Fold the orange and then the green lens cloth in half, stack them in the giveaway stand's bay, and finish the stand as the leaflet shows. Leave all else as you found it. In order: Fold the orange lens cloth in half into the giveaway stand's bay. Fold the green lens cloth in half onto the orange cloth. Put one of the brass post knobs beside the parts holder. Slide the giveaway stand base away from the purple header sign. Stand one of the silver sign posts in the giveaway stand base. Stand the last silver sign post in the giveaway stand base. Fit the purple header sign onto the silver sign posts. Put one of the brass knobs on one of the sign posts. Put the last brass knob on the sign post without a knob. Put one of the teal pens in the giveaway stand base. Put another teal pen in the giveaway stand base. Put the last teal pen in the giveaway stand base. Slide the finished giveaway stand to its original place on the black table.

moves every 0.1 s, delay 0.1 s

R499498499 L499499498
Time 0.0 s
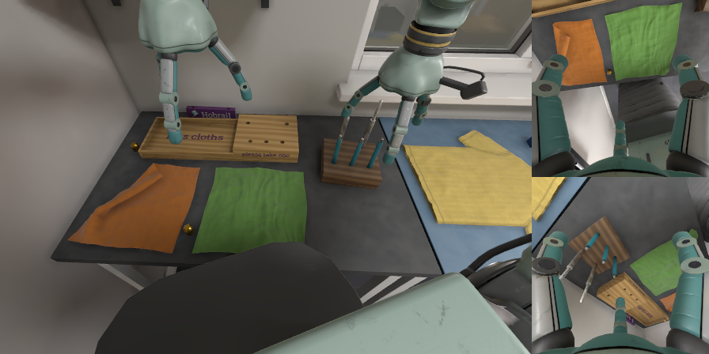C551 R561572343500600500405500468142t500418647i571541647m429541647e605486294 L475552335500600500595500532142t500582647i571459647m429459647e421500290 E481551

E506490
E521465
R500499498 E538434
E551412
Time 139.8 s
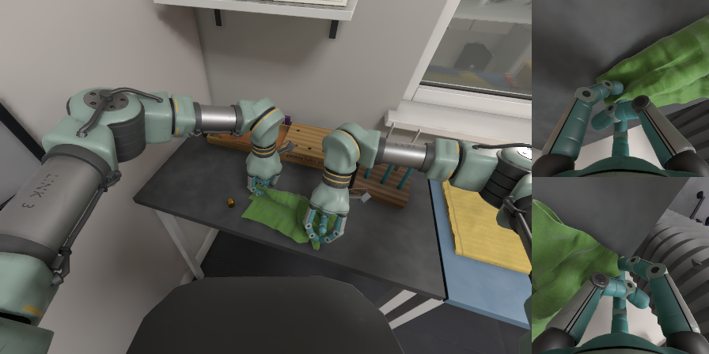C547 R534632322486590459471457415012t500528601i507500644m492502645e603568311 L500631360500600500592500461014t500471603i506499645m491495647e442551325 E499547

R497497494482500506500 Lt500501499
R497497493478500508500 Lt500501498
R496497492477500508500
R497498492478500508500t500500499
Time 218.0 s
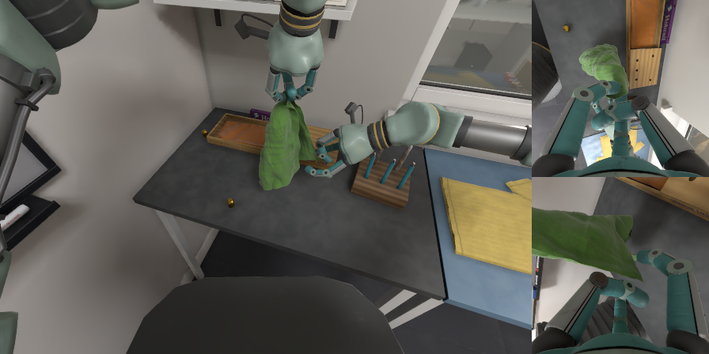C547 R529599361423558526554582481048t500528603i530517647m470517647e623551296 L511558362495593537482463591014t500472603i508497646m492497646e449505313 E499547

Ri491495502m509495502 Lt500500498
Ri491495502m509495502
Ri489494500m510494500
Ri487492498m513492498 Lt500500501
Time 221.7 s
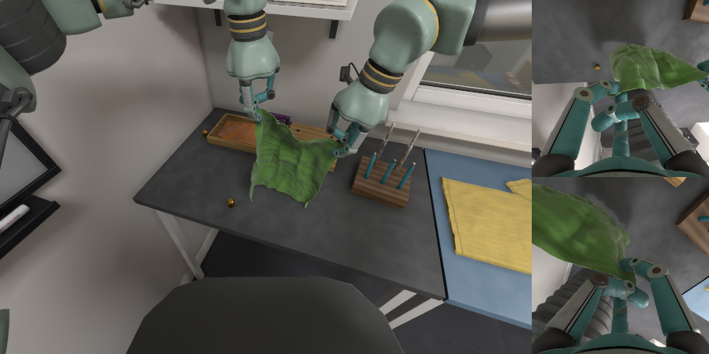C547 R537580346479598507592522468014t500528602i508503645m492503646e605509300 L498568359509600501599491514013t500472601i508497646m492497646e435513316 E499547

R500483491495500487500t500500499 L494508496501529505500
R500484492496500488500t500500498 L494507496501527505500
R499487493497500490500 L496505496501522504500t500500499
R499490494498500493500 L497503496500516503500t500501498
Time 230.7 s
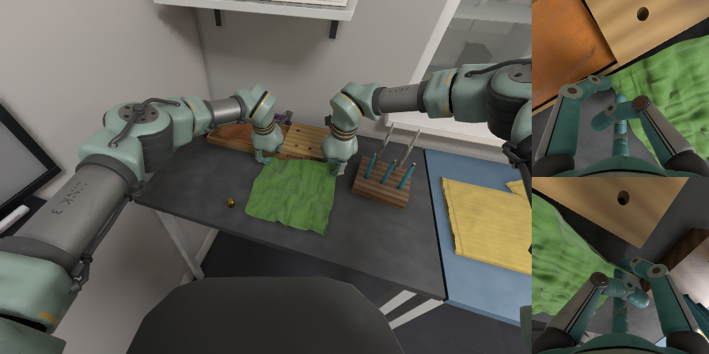C547 R552628377504599513595500468014t500528602i508503645m492503646e589538320 L506630394515595529594494468028t500472601i520488647m486492647e452558324 E499547

Rt500500499
Rt500500498
Ri510507501m494505501
hold
Ri511507501m495504501
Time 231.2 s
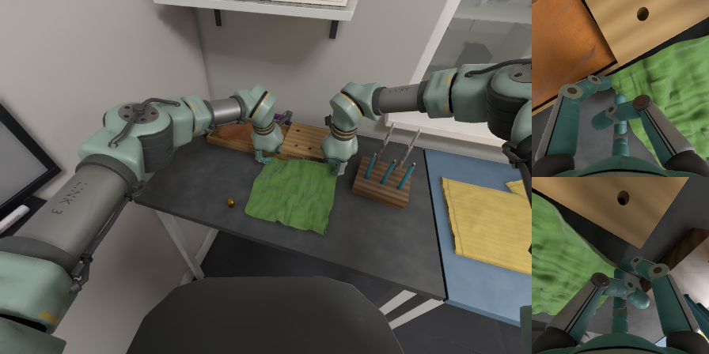C547 R552628377504599513595500468018t500528601i511506646m491505646e589538320 L506630394515595529594494468028t500472602i520488647m486492647e452558324 E499547

Rt500500501
hold
Rt500500501
Rt500500501i501501500
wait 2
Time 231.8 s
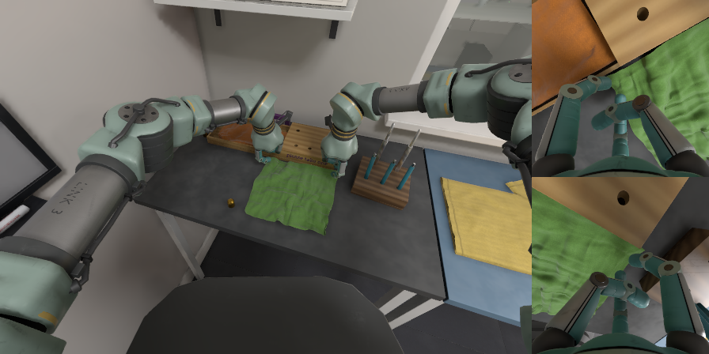C547 R552628377504599513595500468028t500528602i520511646m487508647e589538320 L506630394515595529594494468028t500472602i520488647m486492647e452558324 E499547

hold
hold
hold
hold
hold
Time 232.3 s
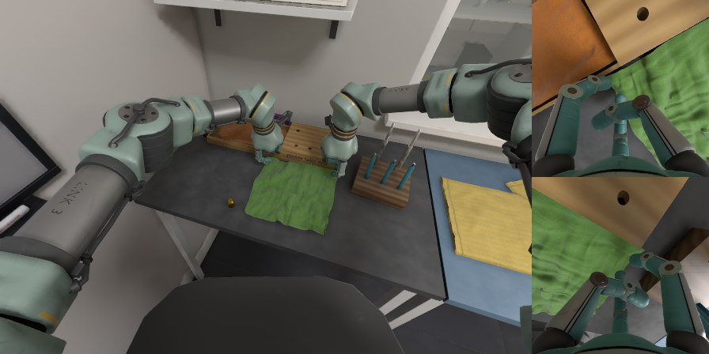C547 R552628377504599513595500468028t500528603i520512646m487508647e589538320 L506630394515595529594494468028t500472602i520488647m486492647e452558324 E499547

R500497499 L499496499
R500494501 L500494500
R501490503 L501490503
R501486505 L501487504
R501483504 L501482504
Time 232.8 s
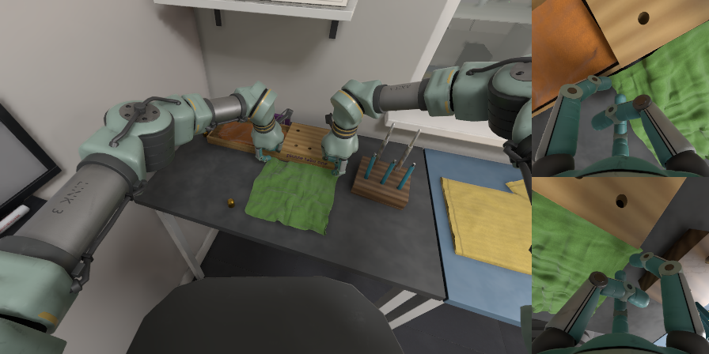C547 R552626378504599513595500468028t500528602i520512646m487508647e589537320 L506628395515595529594494468028t500472603i520488647m486492647e453557324 E499547

R501480503 L500479502
R499477499 L499477498
R499476497 L498476496
R498479495 L498479495
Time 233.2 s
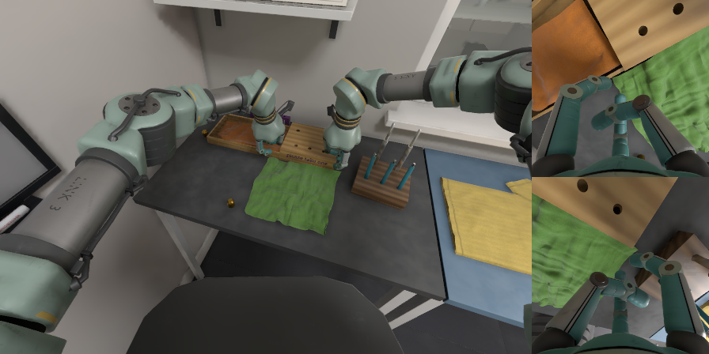C547 R552620379504599513595500468028t500528602i520512646m487508647e589534319 L507622396515595529594494468028t500472602i520488647m486492647e454554324 E499547

R498483496 L498484495
hold
hold
hold
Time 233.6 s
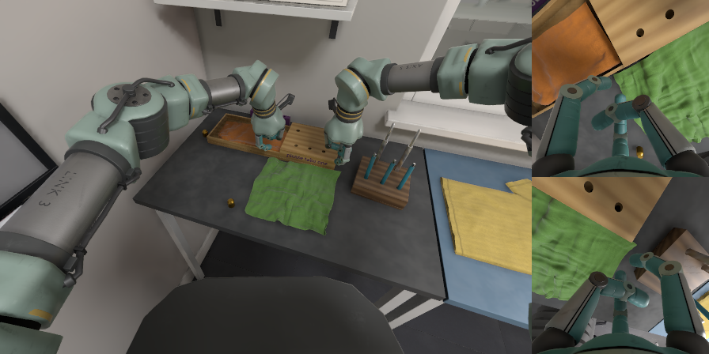C547 R552616378504599513595500468028t500528603i520512646m487508647e589531318 L506617395515595529594494467028t500472603i520488647m486492647e452550324 E499547

L499498498
hold
hold
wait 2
R499498497 L498499497 B501500500
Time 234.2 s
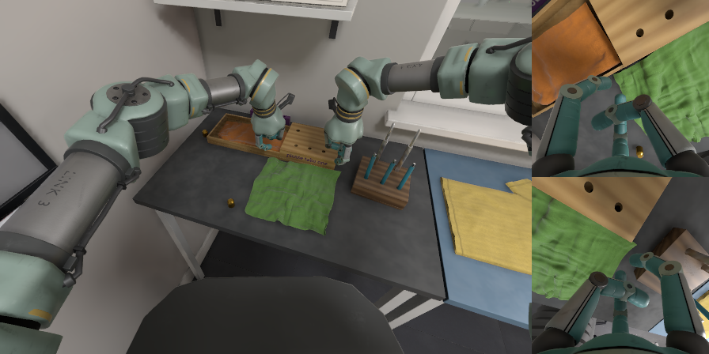C547 R552616378504599513595500468028t500528602i520512646m487508647e589531318 L506617395515595529594494468028t500472602i520488647m486492647e452550324 E499547

R498498495 L497499495 B503499500
R497498493 L496499493 B505498500
R497499492 L496499491 B507498500
R496499490 L496499489 B509497499
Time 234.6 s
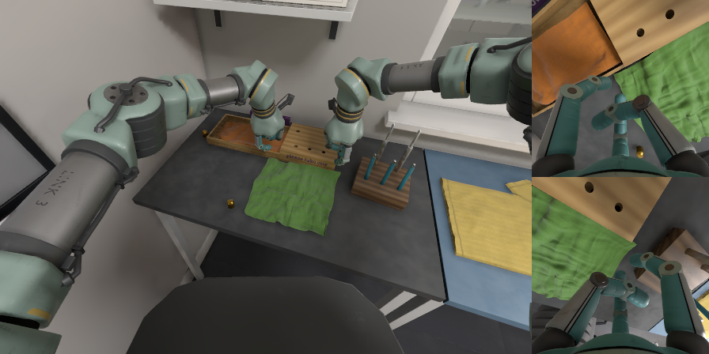C547 R552615378504599513595500468028t500528602i520512646m487508647e590530318 L506617395516595529594494468028t500472602i520488647m486492647e451550325 E499547

R495499487 L495498486 B510497499
R494499484 L493498484 B511496499
R493499482 L493498482 B513496500
R492498481 L492498480 B514495500
